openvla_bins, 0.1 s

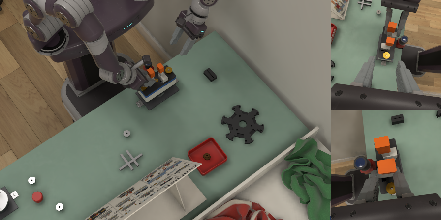R -63 -111 1945, 48 4 88, 59 72 -36, 32. L 48 -218 1882, -40 67 63, -60 -71 38, 46. Base. Camera 1833, -3 -43 -90

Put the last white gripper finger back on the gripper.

128 129 129 128 129 128 0 128 129 128 128 128 128 125 128 128 128
